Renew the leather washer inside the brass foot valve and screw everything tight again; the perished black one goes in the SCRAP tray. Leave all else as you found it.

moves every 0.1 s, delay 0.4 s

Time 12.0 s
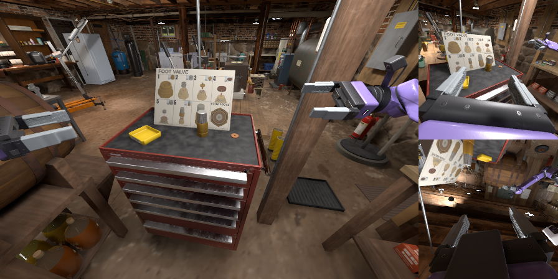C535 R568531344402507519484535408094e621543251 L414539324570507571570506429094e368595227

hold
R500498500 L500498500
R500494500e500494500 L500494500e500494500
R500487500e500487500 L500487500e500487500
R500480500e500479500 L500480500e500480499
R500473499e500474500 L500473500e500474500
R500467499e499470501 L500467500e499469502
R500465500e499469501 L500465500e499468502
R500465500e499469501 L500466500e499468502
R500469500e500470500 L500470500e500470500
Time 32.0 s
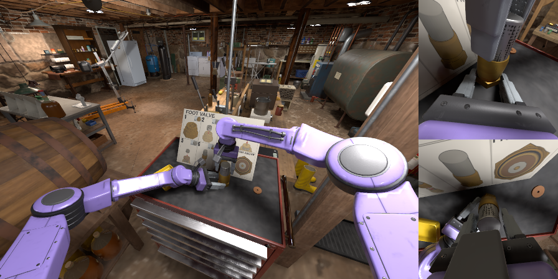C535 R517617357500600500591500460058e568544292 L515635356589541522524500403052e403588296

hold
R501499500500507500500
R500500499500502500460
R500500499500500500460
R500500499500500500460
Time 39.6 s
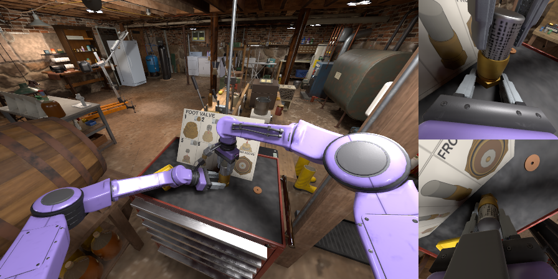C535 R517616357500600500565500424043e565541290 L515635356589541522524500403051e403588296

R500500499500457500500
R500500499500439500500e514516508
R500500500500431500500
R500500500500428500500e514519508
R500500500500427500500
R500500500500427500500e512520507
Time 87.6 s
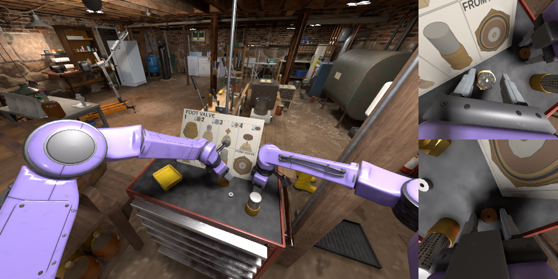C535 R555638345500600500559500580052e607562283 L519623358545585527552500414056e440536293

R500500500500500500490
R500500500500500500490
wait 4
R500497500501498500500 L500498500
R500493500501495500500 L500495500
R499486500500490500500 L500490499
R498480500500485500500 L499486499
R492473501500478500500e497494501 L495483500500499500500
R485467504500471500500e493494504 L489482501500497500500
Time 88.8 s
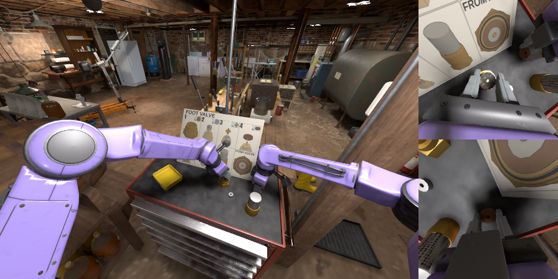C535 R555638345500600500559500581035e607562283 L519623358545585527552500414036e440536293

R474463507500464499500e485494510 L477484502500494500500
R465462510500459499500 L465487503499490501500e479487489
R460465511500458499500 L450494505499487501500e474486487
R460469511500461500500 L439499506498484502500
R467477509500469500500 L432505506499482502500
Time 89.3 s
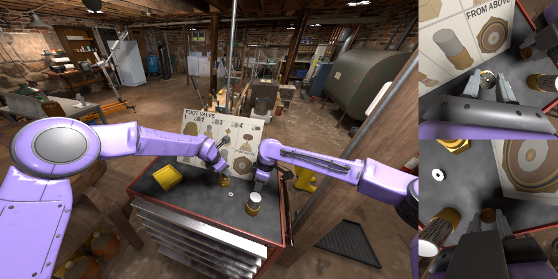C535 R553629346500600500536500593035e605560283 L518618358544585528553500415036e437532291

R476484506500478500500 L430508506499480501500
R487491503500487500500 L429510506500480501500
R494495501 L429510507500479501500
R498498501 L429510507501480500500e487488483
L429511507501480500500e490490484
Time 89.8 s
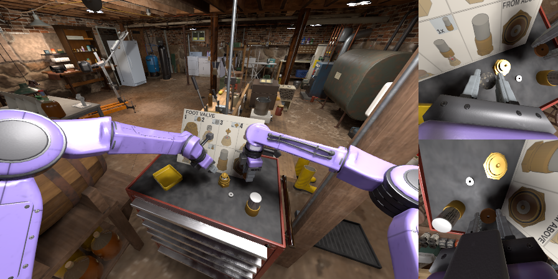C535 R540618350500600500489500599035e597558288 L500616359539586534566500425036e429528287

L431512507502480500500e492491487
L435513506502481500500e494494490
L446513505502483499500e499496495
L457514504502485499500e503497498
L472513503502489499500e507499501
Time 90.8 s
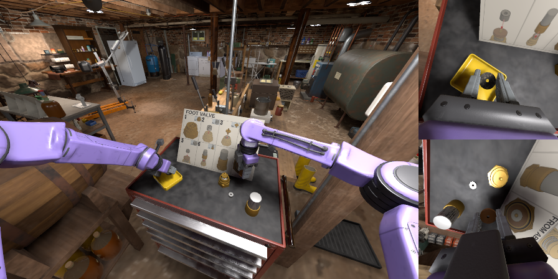C535 R537615351500600500478500597035e594557290 L451625364518584551594500467036e421522278

hold
L500502500
L500505500
L500509500
L500513500
L500516500
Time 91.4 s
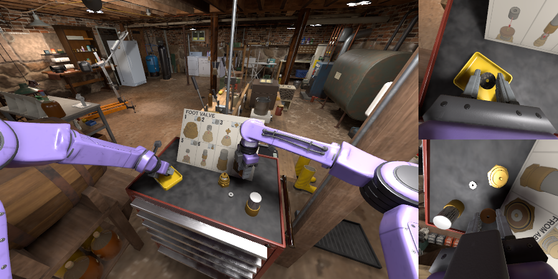C535 R537615351500600500478500597035e594557290 L450627364517584551595500468036e422522278

L500517500
L500515500
L500513499
L500509499
L500506499
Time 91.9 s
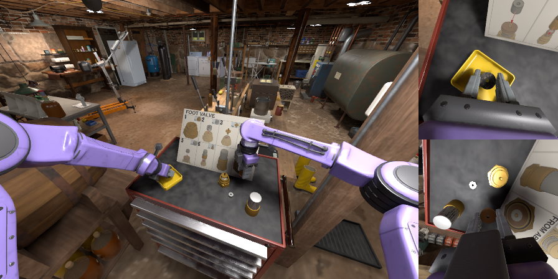C535 R537615351500600500478500598035e594557290 L450631364517584551595500468036e423524280

hold
hold
hold
L500500500
hold
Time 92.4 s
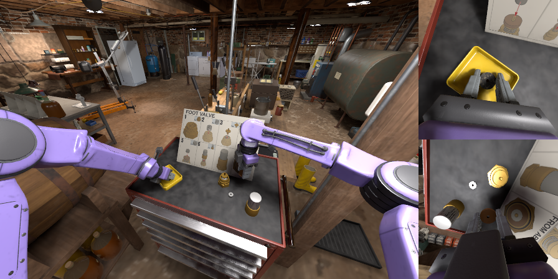C535 R537615351500600500478500598035e594557290 L450635364517584551595500468036e425526283

hold
L500500500500500500514
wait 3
L500498500
L500494500
L500487500
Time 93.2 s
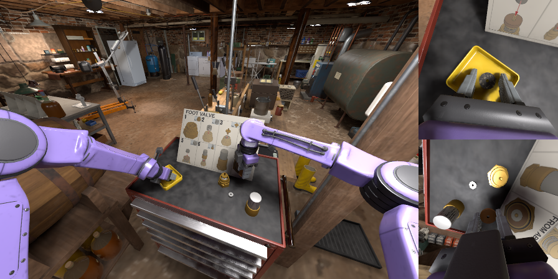C535 R537615351500600500478500597035e594557290 L450636364517584551595500468050e425526283

L500480499
L504474498500502499535
L509472498500506498500
L519475495500512496500
L529482493500519493500
L539489491501525491500
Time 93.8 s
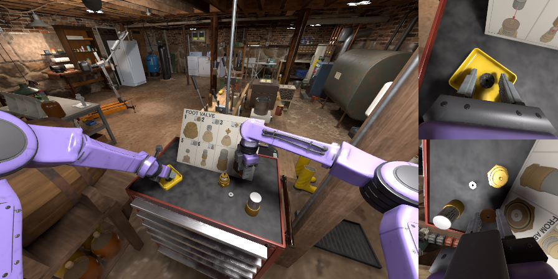C535 R537615351500600500478500597035e594557290 L450632364517584551595500468050e424524282

L546496489502530488500e443544507
L550499488505532487500e447554511
L552501487507533485500e451563512
L553500487510533484500e458569513
L553500487513532482500e466573513
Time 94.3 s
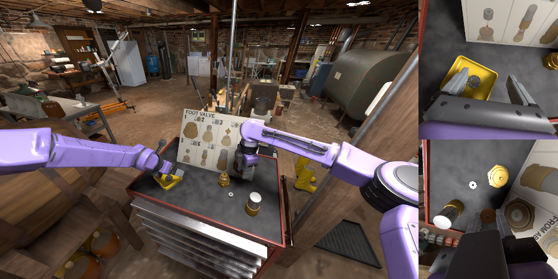C535 R537615351500600500478500597035e594557290 L462624362536582545584493446085e406530279

L552500487515530481500
L551500487517528480500
L548502489517524481500
L545505491516520482500
L540509494513515485500
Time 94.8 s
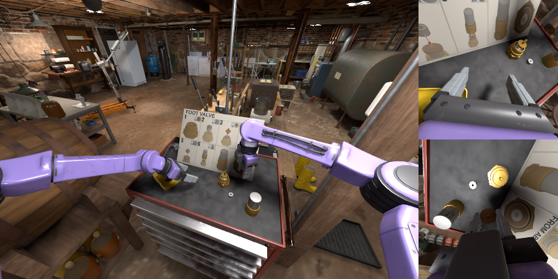C535 R537615351500600500478500597035e594557290 L483624356568566531551488415085e391555284

L535513496510510489500
L527514499506506493500e511536508
L519513500
L512509500
L506505500
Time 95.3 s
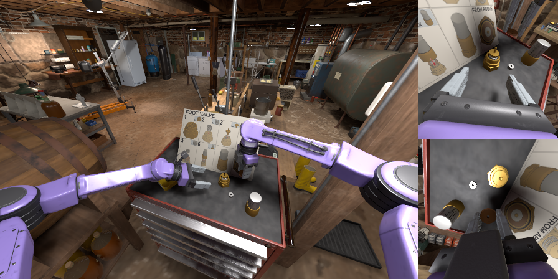C535 R537615351500600500478500598035e594557290 L498626353586546522526498403085e390575288

hold
hold
hold
hold
R495499501 L503501500500499500490
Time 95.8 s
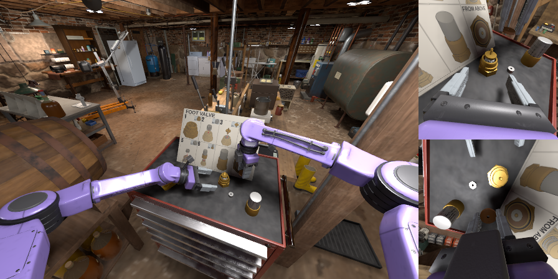C535 R537615351500600500478500598035e594557290 L504629353589541520522500402085e394584290

R488499503 L506503501
R475499506500499500500 L512505502
R465500510 L516508503500499500493
R458503512 L520510504
R457505512501499501500e463507516 L522510504500498500500
R465508509501499501500 L521509503
R475509506 L517508503
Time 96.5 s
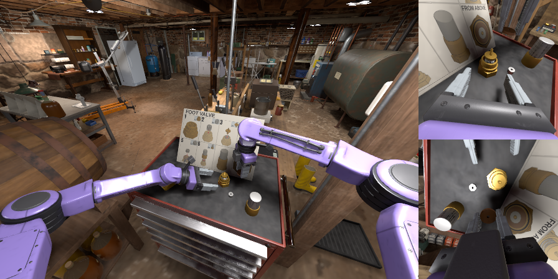C535 R534615351500600500478500597035e591557291 L506630354589541521523500403075e395584291

R487508504 L512506502
R494506502 L508504502
hold
R499502500
L501500500
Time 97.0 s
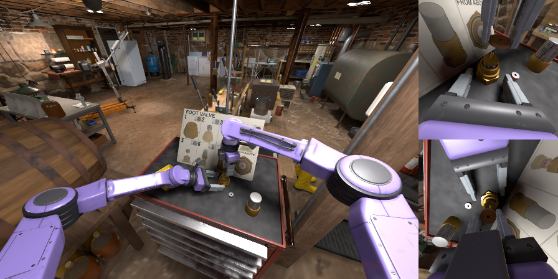C535 R519618355500600500476500597035e578559296 L514635355589541522524500403068e402587295

hold
L501500499500500500460
L501500499500500500460
L500500499500500500460
L500500499500500500490
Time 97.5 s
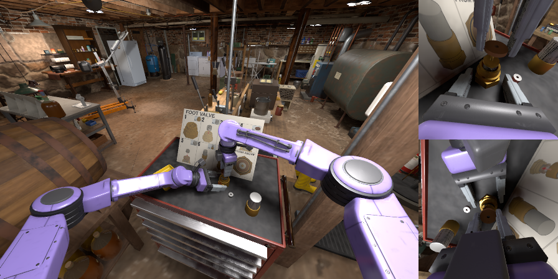C535 R518619356500600500476500597035e577560297 L516635356588541522524500403068e403587296

L500500499500500500490
L500500499500500500490
hold
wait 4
R501501500
R501502500
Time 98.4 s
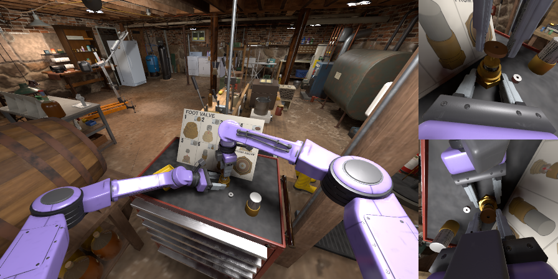C535 R518619356500600500476500597035e577560297 L516635356588541523525500403051e403587296

R501504500
R501504500
R501504500
R500503500
R500503500
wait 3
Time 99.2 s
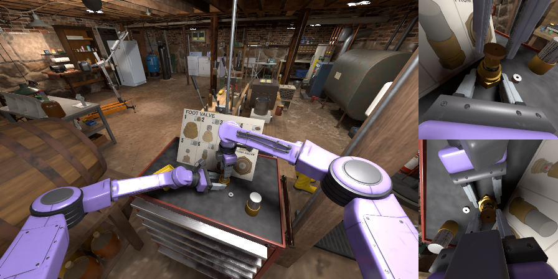C535 R518620356500600500476500597035e577561297 L516635355588541523525500403051e403587296

hold
R500501499
R500503499
R500507499
R500509500
R500509500
R500507500
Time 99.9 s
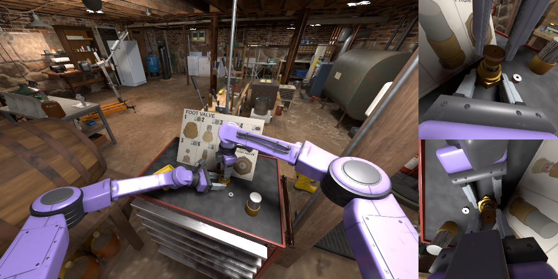C535 R518621356500600500476500597035e577561297 L516635355588541523525500403051e403587296

hold
hold
R501501500
hold
hold
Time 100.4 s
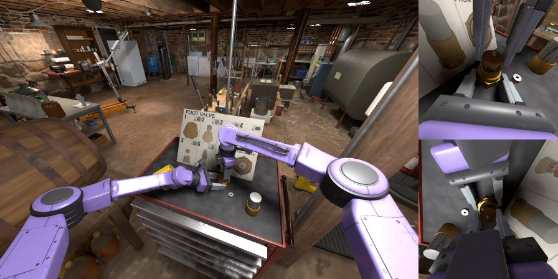C535 R518624356500600500476500597035e577562297 L516635355588541523525500403051e403587296

hold
R500501500500500500515
hold
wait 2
R500499499
R500496499
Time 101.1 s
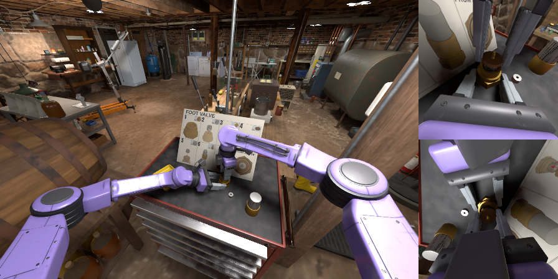C535 R518624356500600500476500597050e578562297 L516635356588541523525500403051e403587296

R500491499500502500500
R501483497500505500500
R502476493500508500500
R505472485500512500500e512482492
R508474475500515500500e519480489
R511486467500519500500e526483487
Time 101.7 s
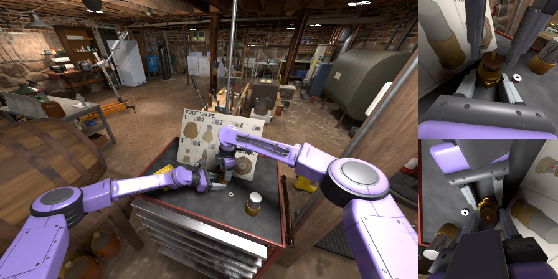C535 R518623356500600500477500597050e578562297 L516635355588541523525500403051e403587296

R512501463500521500500
R512522466499522500500
R510538472499522500492
R506545480499520500500e512512499
R504544487499517500500
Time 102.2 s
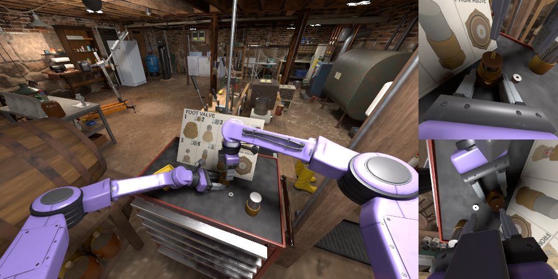C535 R520615348500600501495499600050e583555294 L516635355588541523525500403051e403587296

R502534492499513500500
R501523496500508500500
R501512498500505500500
R500505499
hold
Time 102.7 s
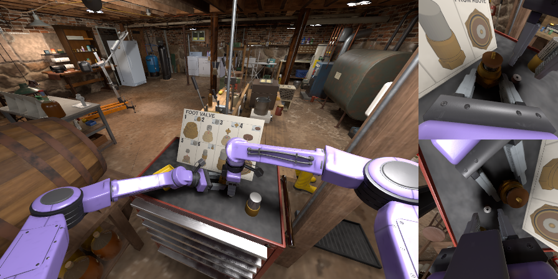C535 R523630339500600500524500597042e590557291 L516635355588541523525500403051e403587296

R500501500500500500500
R500500500
hold
hold
R500501500
R500503500500500500494
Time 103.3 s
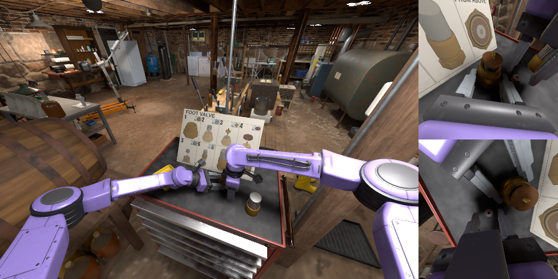C535 R524633339500600500528500596042e590558292 L516635355588541523525500403051e403587296

R500507500
R500510500
R500511500
R500512500
R500510500
R500507500
R500504500
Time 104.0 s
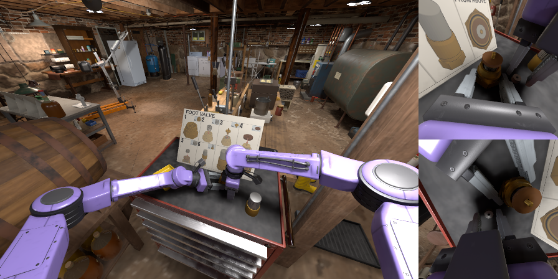C535 R524635339500600500528500596036e590559292 L516635355588541523525500403051e403587296

hold
hold
hold
R500500500500500500464
hold
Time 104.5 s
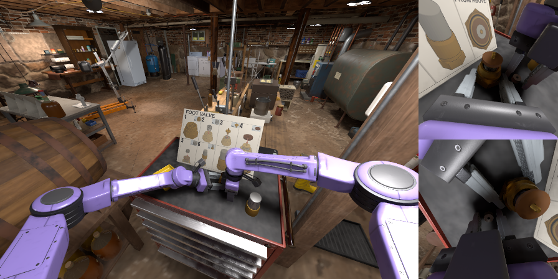C535 R524638339500600500528500596036e590560292 L516635355588541523525500403051e403587296

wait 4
R500496499500499500500
R500492500500497500500
R499484501500494500500
R499476503500490500500e501494498
R497465508500485500500e499492498
